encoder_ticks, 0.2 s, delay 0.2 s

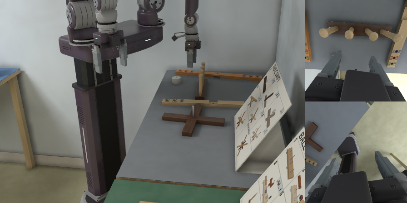R joints 16 -1 18 134 0 28 -10, 290 -252 337, 0 0 -100, -10 -99 0, 94. L joints 69 8 68 105 -41 -2 -2, 143 389 149, 2 0 -100, 44 -90 1, 72. Torso joints 859. Base. Camera 1244 -1006 739, -65 64 -41, 72 70 -4
2224,2039,2257,3573,2052,2368,1936,94,2829,2138,2825,3240,1586,2030,2029,72,859,0,0,2048

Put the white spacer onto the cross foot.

2223,2038,2258,3574,2049,2367,1939,94,3147,2198,2995,2992,1450,2050,1881,72,859,0,0,2048
